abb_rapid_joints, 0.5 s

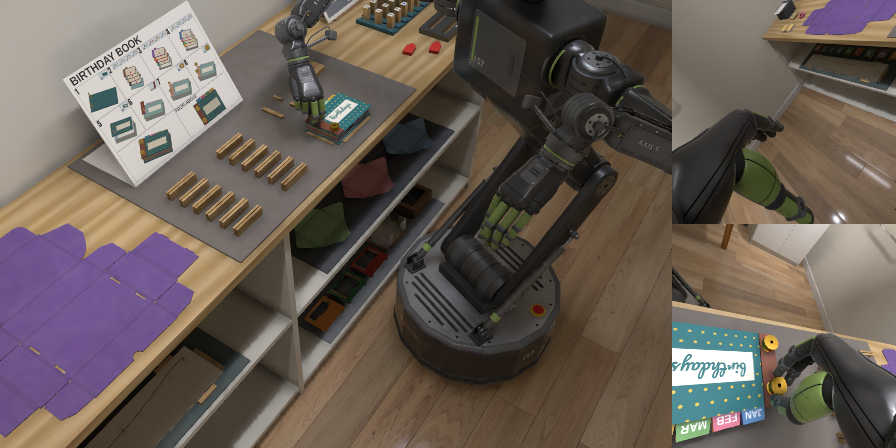R joints 91 80 -110 103 -58 55 107, 383 -333 859, 0 -1 -100, 18 98 -1, 16, tips 14 31 124, 24 63 125, 5 61 125, -10 43 56, -22 42 51. L joints 89 88 -60 119 85 -83 31, 401 389 1099, 0 0 -100, -100 0 0, 96, tips 15 12 123, 21 -106 124, 4 -106 125, -13 -107 122, -28 -104 102. Torso joints 398. Base. Camera 1096 944 1990, -36 -59 -73, -85 53 -2
T_ROB_R: MoveAbsJ [90.6,79.7,-109.5,102.6,-57.6,54.9,106.9], vmax, fine, tool0;
T_ROB_R: g_MoveTo 16.1;
T_ROB_R: Set_thumb [13.6,31.3,124.5];
T_ROB_R: Set_index [24.3,63.5,125.1];
T_ROB_R: Set_middle [5.5,61.3,124.7];
T_ROB_R: Set_ring [-10.0,42.8,56.0];
T_ROB_R: Set_little [-21.9,41.6,50.9];
T_ROB_L: MoveAbsJ [88.8,88.4,-60.0,119.0,85.2,-83.2,30.9], vmax, fine, tool0;
T_ROB_L: g_MoveTo 96.0;
T_ROB_L: Set_thumb [15.1,12.0,123.1];
T_ROB_L: Set_index [21.1,-105.7,124.2];
T_ROB_L: Set_middle [4.0,-106.2,125.3];
T_ROB_L: Set_ring [-12.5,-106.9,121.5];
T_ROB_L: Set_little [-28.1,-104.4,102.2];
Set_torso [398.1];
Set_base [0.0,0.0,0.0];

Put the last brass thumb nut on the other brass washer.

T_ROB_R: MoveAbsJ [90.0,88.7,-110.4,117.4,-86.3,36.6,157.3], vmax, fine, tool0;
T_ROB_R: g_MoveTo 1.1;
T_ROB_R: Set_thumb [17.2,43.3,121.4];
T_ROB_R: Set_index [22.7,59.9,123.6];
T_ROB_R: Set_middle [5.9,57.2,123.0];
T_ROB_R: Set_ring [-10.2,43.1,55.9];
T_ROB_R: Set_little [-21.2,40.8,51.6];
